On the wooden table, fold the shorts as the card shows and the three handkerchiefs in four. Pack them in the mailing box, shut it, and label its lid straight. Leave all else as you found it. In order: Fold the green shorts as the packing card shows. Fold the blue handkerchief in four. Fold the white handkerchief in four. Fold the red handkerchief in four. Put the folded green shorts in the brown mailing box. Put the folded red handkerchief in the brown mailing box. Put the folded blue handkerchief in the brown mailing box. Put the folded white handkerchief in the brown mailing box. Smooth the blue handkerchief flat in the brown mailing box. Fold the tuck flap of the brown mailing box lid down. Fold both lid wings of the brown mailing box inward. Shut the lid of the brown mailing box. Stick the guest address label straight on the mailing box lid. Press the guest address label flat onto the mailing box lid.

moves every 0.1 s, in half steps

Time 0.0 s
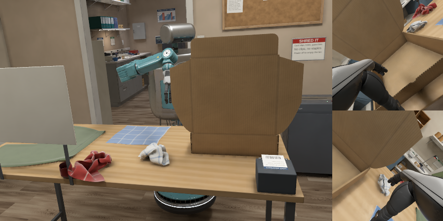C515 R496574585500600500481500402096t515488623i521606624m504606625e436546638 L594589608500600500519500598096t515512623i521394624m504394625e632585678

hold
R482494511e475488506 L488490500
R452484528e443470513 L471472499
R432476540e423460523 L457460499
R426474543e422468529 L453458500
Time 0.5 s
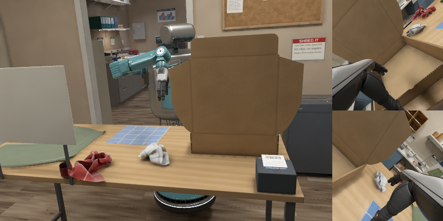C515 R486571591500600500481500402096t515488623i521606624m504606625e426541640 L587583607501600500519500598096t515512623i521394624m504394625e634579673

R428472542e426480532 L455458499
R428474542 L455458499
R428476540 L453460498
R428476540e434478543 L455460497
R430474542e433470551 L459460499e509328519
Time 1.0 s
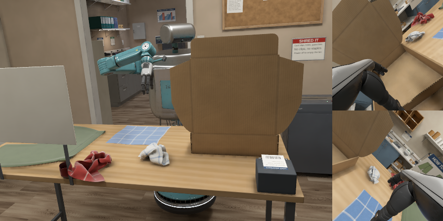C515 R467564602500600500481500402096t515488623i521606624m504606625e407537650 L576572607501600500519500598096t515512623i521394624m504394625e639550667

R430474542e438480553 L458458501e489334518
R428474542 L451458500e472364505
R426476541 L451460496e467396497
R428474540 L453458496
R430474542 L453458500
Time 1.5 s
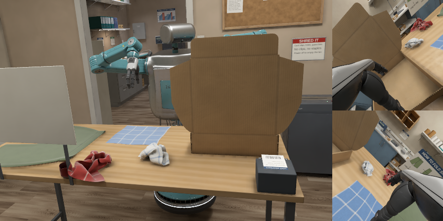C515 R448557613500600500481500402096t515488623i521606624m504606625e391534665 L563561606501600500519500598096t515512623i521394624m504394625e632515669

R428474542 L453458500
R428474542 L453460500
R428474542 L453460500500500502500
R428476542 L455458499
R444480531 L465468498
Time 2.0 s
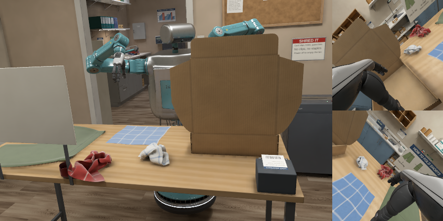C515 R430551624500600500481500402096t515488623i521606624m504606625e380536683 L552552606500600500519500598096t515512623i521394624m504394625e621499667

R472490515 L484484499
hold
hold
R502500500 L500500500
hold
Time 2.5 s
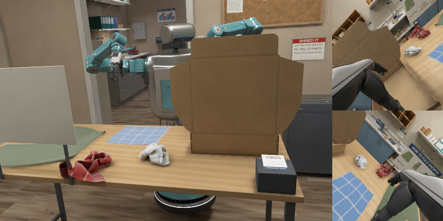C515 R427550625500600500481500402096t515488623i521606624m504606625e379536687 L550549606500600500519500598096t515512623i521394624m504394625e619497666

B500496500
B499490499
B499482499
B499475499
B499469498
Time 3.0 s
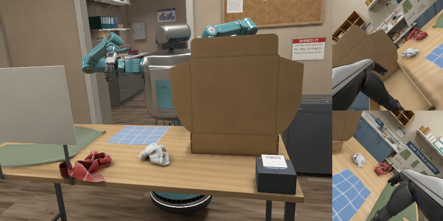C515 R420550627500600500481500402096t515488623i521606624m504606625e371536689 L543550608500600500519500598096t515512623i521394624m504394625e612497668

B498463498
B497456498
B497451498
B497446497
B497442496
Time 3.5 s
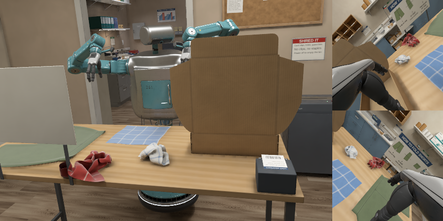C515 R394550635500600500480500402096t515488623i521606624m504606625e347536696 L517550614500600500520500598096t515512623i521394624m504394625e587497673

B497438496
B497435497
B497433497
B496432496
B496431496
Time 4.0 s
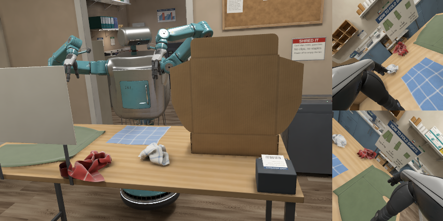C515 R353550647500600500478500402096t515488623i521606624m504606625e311536708 L476550624500600500522500598096t515512623i521394624m504394625e551497681

B496431496
B497431497
B497433497
B496435496
B496438496
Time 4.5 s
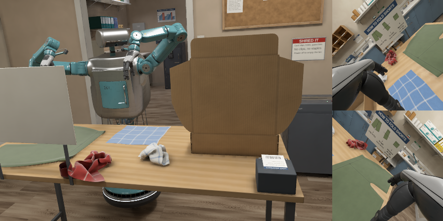C515 R319550657500600500477500403096t515488623i521606624m504606625e273536720 L442550633500600500523500597096t515512623i521394624m504394625e513497690

B497441497
B497445497
B498450497
B498456498
B498462498
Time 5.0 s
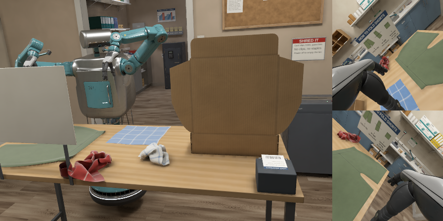C515 R287550667500600500476500403096t515488623i521606624m504606625e245536730 L410549642500600500524500597096t515512623i521394624m504394625e484497698

B498467498
B499474499
B499481499
B499488499
hold
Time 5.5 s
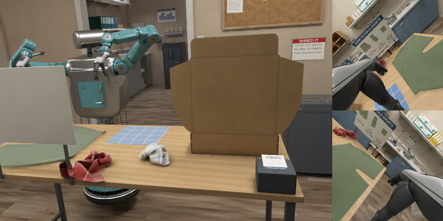C515 R276550671500600500475500403096t515488623i521606624m504606625e232536735 L398549645500600500525500597096t515512623i521394624m504394625e471497701

hold
hold
hold
hold
B500500500
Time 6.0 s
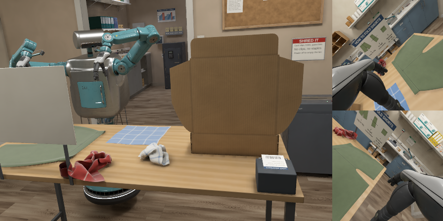C515 R276550671500600500475500403096t515488623i521606624m504606625e232536735 L399550645500600500525500597096t515512623i521394624m504394625e471497701

B505503500
B514509500
B524516500
B534522500
B542527500
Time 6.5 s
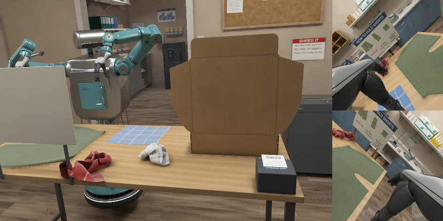C515 R280550660500600500475500403096t515488623i521606624m504606625e236536724 L402549634500600500525500597096t515512623i521394624m504394625e475497690

B547531500
B550533500
B552533500
B551533500
B547531500
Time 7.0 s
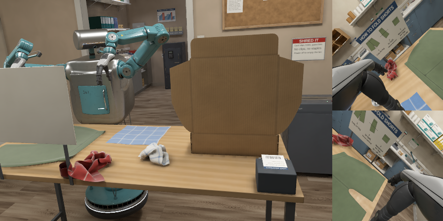C515 R291550628500600500475500403096t515488623i521606624m504606625e246536692 L413550602500600500525500597096t515512623i521394624m504394625e485497658

B541527500
B534522500
B525516499
B515510499
hold
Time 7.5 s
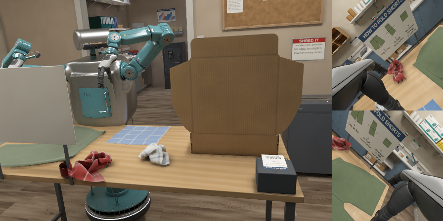C515 R298550608500600500475500403096t515488623i521606624m504606625e253536673 L420550582500600500525500597096t515512623i521394624m504394625e492497639

hold
hold
hold
hold
hold
